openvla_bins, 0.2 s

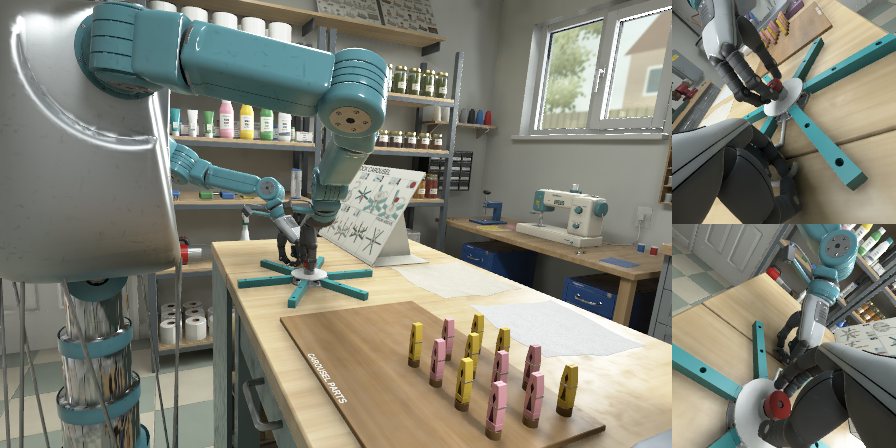R -64 90 941, -5 98 18, -25 -19 95, 39, tips 16 20 125, 24 74 126, 7 74 125. L -120 117 1071, -5 98 18, -79 -16 60, 0, tips 18 -35 106, 20 -53 107, 7 -44 67. Base. Camera 316, 5 -98 -19

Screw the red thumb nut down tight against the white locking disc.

129 128 128 130 92 121 105 128 128 128 128 128 128 128 128 128 128 128 128 128 128 128 0 128 128 128 128 128 128 128 128 128 128 128 128
